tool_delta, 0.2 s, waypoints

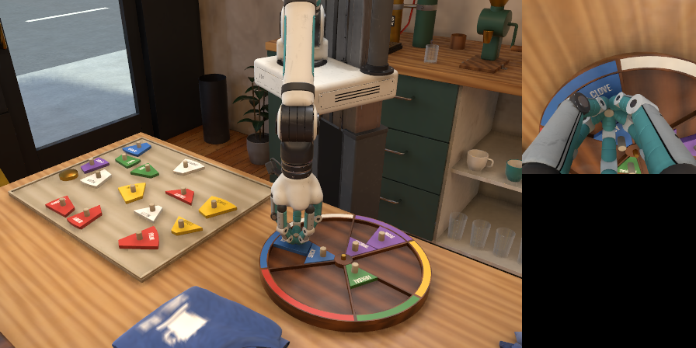R 58 593 833, 0 100 0, 91 0 -41, 7, tips 0 -11 146, 11 -4 147, 7 9 147, -7 9 147, -11 -4 146. Base. Camera 637, -1 47 88, 100 3 0

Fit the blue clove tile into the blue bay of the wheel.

R500500501502500500504t500498500i501500500m502502500r500501500l497500501 B501499500
